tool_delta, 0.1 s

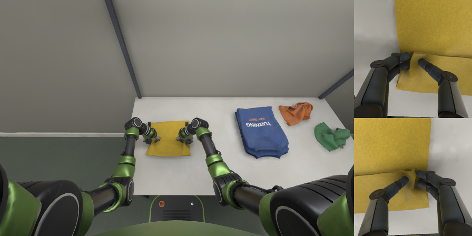R 54 918 398, 0 100 0, 100 0 -2, 16, tips 0 -18 145, 12 15 146, -12 16 146. L -168 918 398, 1 100 1, 100 -1 2, 17, tips 0 19 145, 12 -15 146, -12 -16 146. Base. Head 0 57. Camera 1740, 0 84 54, 100 0 0

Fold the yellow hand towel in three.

R500504501500500500499t500500500i500499499m500500500 L500496501500500500501t500500500i500499501m500499500
